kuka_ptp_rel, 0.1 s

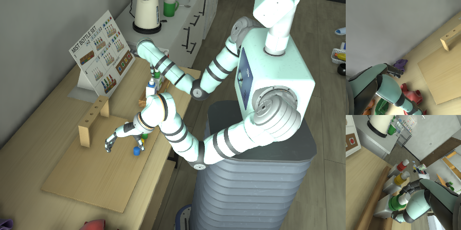R joints 28 -3 35 98 11 -158 149, 359 -442 931, 0 0 -100, -65 -76 0, 40, tips 13 13 104, 20 66 106, 6 66 105. L joints 38 -10 16 125 60 -165 62, 454 214 1103, 0 0 -100, -100 0 0, 81, tips 13 10 103, 18 -89 104, 3 -89 105. Torso joints 346. Base. Camera 390 990 1926, -7 -75 -66, -100 2 7

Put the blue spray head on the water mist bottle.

R: PTP_REL {A1 -0.17, A2 0.09, A3 -0.36, A4 0.40, A5 0.23, A6 -0.09, A7 -0.62}
R: GRIP(39.4)
